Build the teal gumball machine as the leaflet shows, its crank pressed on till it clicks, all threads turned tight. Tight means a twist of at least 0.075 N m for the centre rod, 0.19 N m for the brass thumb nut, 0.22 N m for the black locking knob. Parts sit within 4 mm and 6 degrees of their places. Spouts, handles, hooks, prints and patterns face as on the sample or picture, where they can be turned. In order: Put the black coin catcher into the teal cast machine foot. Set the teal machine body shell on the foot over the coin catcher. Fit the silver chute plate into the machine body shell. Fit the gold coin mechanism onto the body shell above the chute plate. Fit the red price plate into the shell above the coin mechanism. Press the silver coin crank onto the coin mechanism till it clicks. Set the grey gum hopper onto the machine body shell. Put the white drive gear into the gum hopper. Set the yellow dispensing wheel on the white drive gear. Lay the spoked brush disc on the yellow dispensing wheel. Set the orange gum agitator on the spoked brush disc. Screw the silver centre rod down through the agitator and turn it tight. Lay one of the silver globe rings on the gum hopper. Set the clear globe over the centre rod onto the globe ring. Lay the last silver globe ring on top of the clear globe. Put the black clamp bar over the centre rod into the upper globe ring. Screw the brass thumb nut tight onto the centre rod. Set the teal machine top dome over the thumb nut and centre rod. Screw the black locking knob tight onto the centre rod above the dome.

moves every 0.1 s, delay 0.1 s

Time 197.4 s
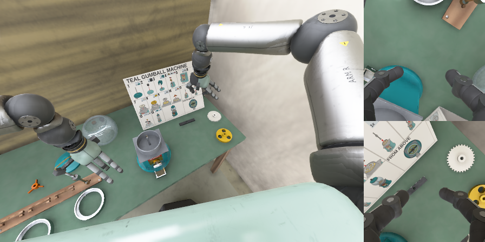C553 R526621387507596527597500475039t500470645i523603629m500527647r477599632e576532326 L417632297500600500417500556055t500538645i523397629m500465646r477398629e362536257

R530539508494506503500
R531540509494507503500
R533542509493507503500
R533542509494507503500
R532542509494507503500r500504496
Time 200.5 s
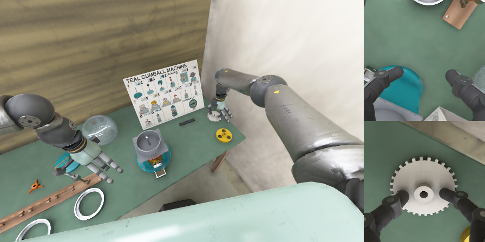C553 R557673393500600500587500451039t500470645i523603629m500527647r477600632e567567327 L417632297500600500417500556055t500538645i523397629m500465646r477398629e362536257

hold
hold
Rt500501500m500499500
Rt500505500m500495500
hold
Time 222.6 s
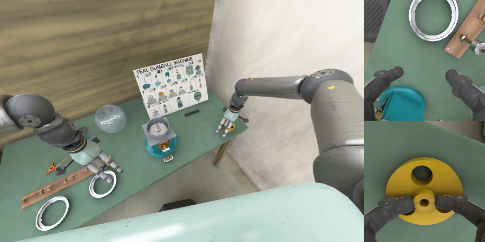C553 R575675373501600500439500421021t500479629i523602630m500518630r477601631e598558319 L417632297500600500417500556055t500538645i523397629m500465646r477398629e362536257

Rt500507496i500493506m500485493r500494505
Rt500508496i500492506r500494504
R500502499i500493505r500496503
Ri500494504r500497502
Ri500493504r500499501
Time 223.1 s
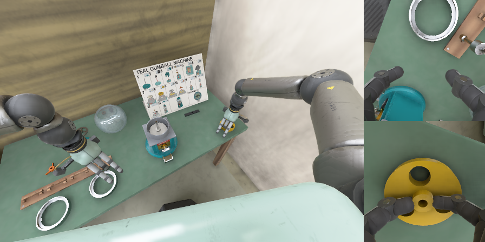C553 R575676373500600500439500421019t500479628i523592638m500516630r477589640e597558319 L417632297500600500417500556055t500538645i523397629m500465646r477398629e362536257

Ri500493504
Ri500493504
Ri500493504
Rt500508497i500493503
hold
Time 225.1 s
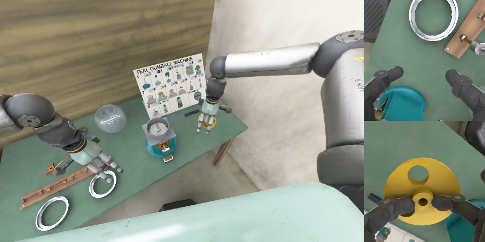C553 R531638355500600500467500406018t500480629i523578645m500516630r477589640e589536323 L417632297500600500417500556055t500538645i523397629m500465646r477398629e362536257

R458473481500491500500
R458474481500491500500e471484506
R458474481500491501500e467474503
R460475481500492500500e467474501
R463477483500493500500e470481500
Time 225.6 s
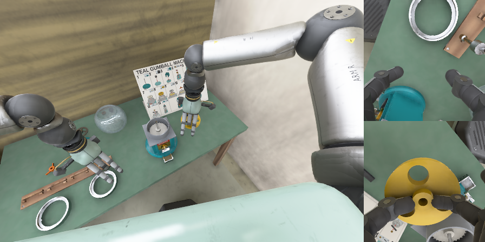C553 R508624345501600501482501402018t500480629i523578645m500516630r477589640e573525325 L417632297500600500417500556055t500538645i523397629m500465646r477398629e362536257

R469480485499493501500e475487499
R477485489500495501500
R486491493500497500500
R494495496
hold
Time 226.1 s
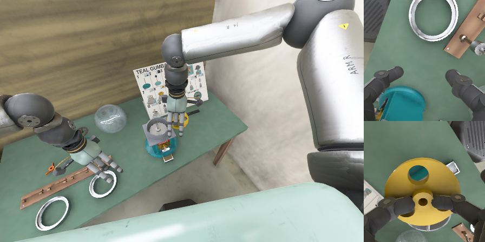C553 R497616340501600500490500400018t500480629i523578645m500516630r477589640e564520325 L417632297500600500417500556055t500538645i523397629m500465646r477398629e362536257

hold
R492501500500501500500
R481502501499502500500
R470502502498504499500
R462502503498505499500e455494496
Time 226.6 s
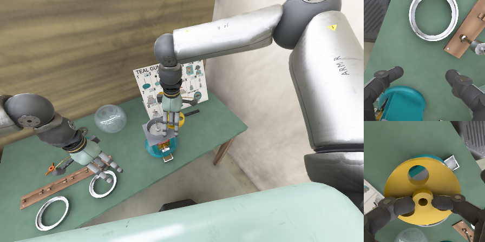C553 R489617341501600499487499401018t500480629i523578645m500516630r477589640e555521325 L417632297500600500417500556055t500538645i523397629m500465646r477398629e362536257

R458503502498505499500e450494493
R460503503499504499500
R473507502499503499500
R487510501500502500500
R497507499
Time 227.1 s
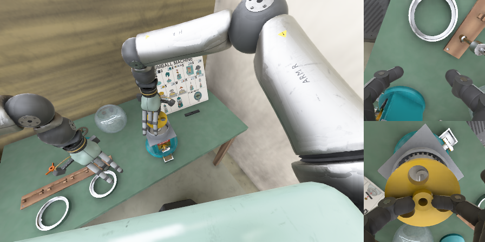C553 R472620343503600496480497402018t500480629i523578645m500516630r477589640e536523323 L417632297500600500417500556055t500538645i523397629m500465646r477398629e362536257

R501502499
hold
hold
hold
R501502499
R500504499
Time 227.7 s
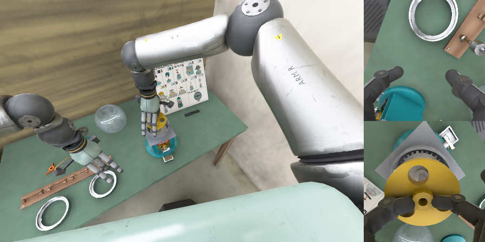C553 R472621343503600496480497402018t500480629i523578645m500516630r477589640e535524323 L417632297500600500417500556055t500538645i523397629m500465646r477398629e362536257

R500505499
R501505499
R501505499
R501505499
R501505499
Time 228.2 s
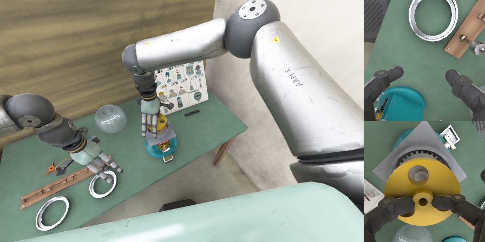C553 R472624343503600496480497402018t500480629i523578645m500516630r477589640e535525323 L417632297500600500417500556055t500538645i523397629m500465646r477398629e362536257

R501505499
R501499499
hold
hold
hold
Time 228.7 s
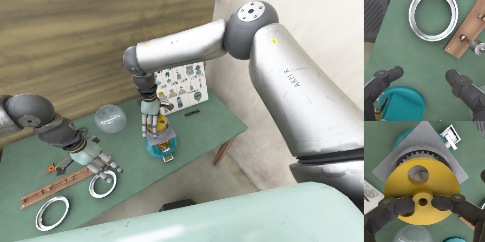C553 R472624343503600496480497402018t500480629i523578645m500516630r477589640e535526324 L417632297500600500417500556055t500538645i523397629m500465646r477398629e362536257

hold
hold
R500501499
hold
R500501500
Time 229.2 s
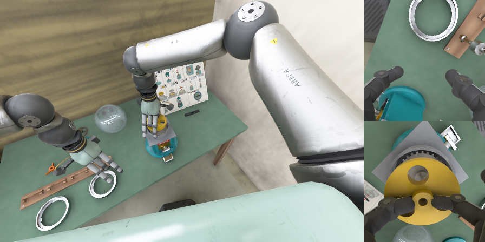C553 R471625343503600496480497402018t500480629i523578645m500516630r477589640e535526324 L417632297500600500417500556055t500538645i523397629m500465646r477398629e362536257

hold
R502500500m500486492
hold
R503500500
R503500499
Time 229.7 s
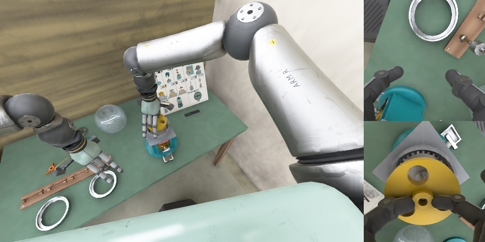C553 R472625343503600496480497402018t500480629i523578645m500516630r477589640e535526324 L417632297500600500417500556055t500538645i523397629m500465646r477398629e362536257

R503500498
R502500497
R500500497
R500500497
R499500497
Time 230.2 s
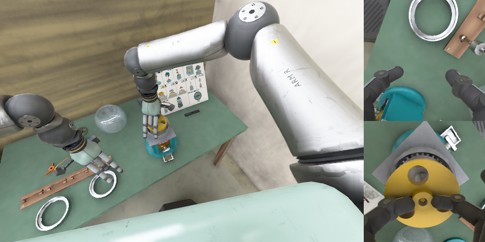C553 R472625343503600496480497402018t500479629i523578645m500515630r477589640e535526324 L417632297500600500417500556055t500538645i523397629m500465646r477398629e362536257

hold
R498500498
R498500499
R499500500
hold
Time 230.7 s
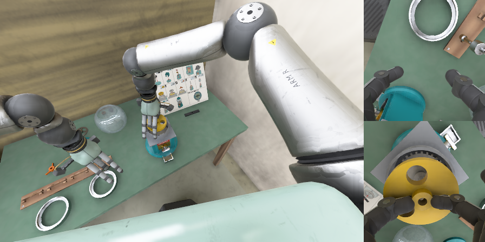C553 R471625343503600496480497402018t500479629i523578645m500515630r477589640e534526323 L417632297500600500417500556055t500538645i523397629m500465646r477398629e362536256

R501500500
R501500501
R502500500
R502499498
R502499498
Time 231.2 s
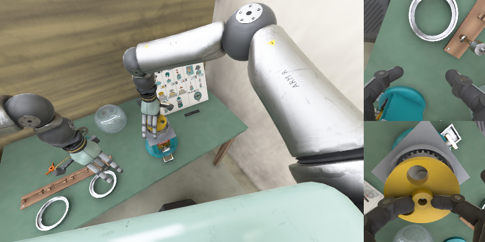C553 R472625343503600496480497402018t500479629i523578645m500515630r477589640e535526324 L417632297500600500417500556055t500538645i523397629m500465646r477398629e362536257

hold
hold
hold
R501501499
hold
hold
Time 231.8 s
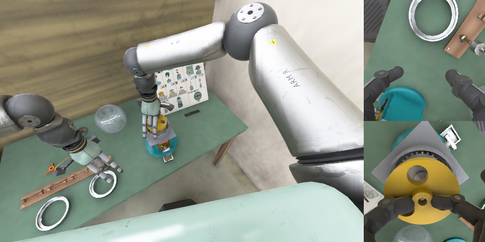C553 R472626343503600496480497402018t500479629i523578645m500515630r477589640e535526324 L417632297500600500417500556055t500538645i523397629m500465646r477398629e362536257

hold
R501509499
R501518499
R501524499
R501524499
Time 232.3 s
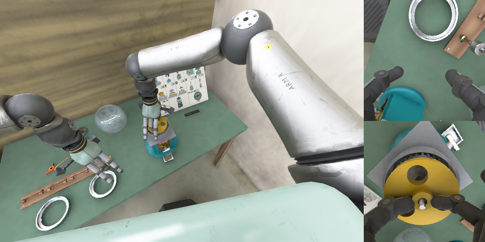C553 R472632343503600496480497402018t500479629i523578645m500515630r477589640e534531324 L417632297500600500417500556055t500538645i523397629m500465646r477398629e362536257

R500519499
R500512499
R501506499
hold
hold
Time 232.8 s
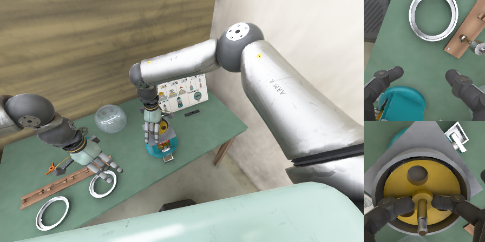C553 R471638343503600496480497402018t500479628i523578645m500515630r477589640e533534325 L417632297500600500417500556055t500538645i523397629m500465646r477398629e362536257

R501500500
hold
hold
hold
R501500499
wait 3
Rm500487493
R501502499t500504498m500494497
R501503498t500499500m500499500
R501501498m500501500
R501497498t500499500
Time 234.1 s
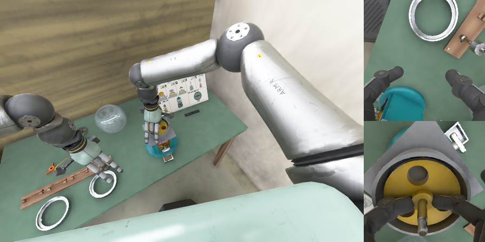C553 R472638343503600496480497402020t500478629i523578645m500516630r477589640e533534325 L417632297500600500417500556055t500538645i523397629m500465646r477398629e362536257

R501492499t500499500m500501500
R501485499t500499500i500503499m500502500r500502499
R501477499t500496500i500507497m500506500r500504497
R501472499t500497500i500515492m500506500r500506495
R501470500t500498500i500516490r500508494
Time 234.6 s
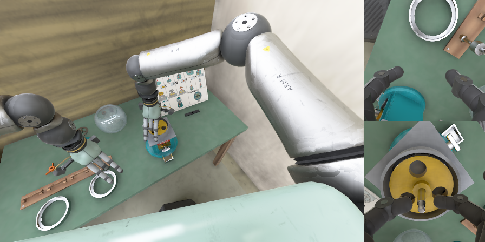C553 R472628343503600496480497402028t500475629i523584642m500521630r477590639e535528324 L417632297500600500417500556055t500538645i523397629m500465646r477398629e362536257

R501471500i500516490
R501478499
R501485499i500507494r500504496
R501493499i500504497r500504496
hold
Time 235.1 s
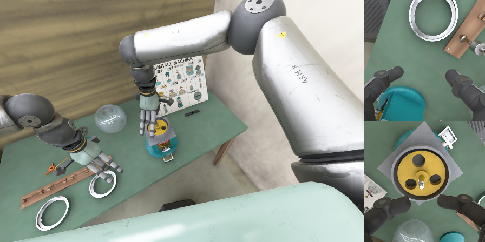C553 R472617343503600496480497402031t500475628i523600631m500523630r477596634e536522323 L417632297500600500417500556055t500538645i523397629m500465646r477398629e362536257

hold
R503501502500503500500t500499500m500502500 L504496504
R507500504500507500500t500496500m500505500 L508491509
R511500507500510500500 L512485516e512481517
R514501509500513500500e509495501 L515480521e516475520
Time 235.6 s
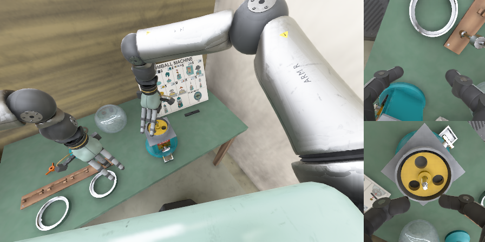C553 R474617345502600496471497404036t500472628i523602629m500526630r477596635e538523324 L420628301500600500417500556055t500538645i523397629m500465646r477398629e365532261

R516501511501515500500e510492500 L517476526e519476523
R514500509501514500500e511496501 L518475526e523472522
R511500507500511500500e509500502 L517476525e523473519
R508500505500507500500 L515479522500500501500e519483517
L512485516e513491513
